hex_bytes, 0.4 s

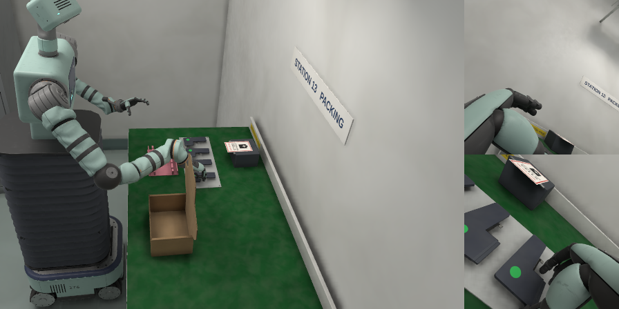R -32 1102 1294, -1 100 9, 99 0 12, 35, tips 12 6 105, 12 72 105, 5 36 62. L -345 1026 1695, 58 -4 -82, -73 42 -54, 81, tips 13 10 103, 18 -89 104, 3 -89 105. Base. Camera 1123, 6 59 80, 99 -11 0

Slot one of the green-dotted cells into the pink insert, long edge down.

800800800800800800AAB80284E8007FF7A3801800800800800800800800800800000800800800800800800800800800800800800
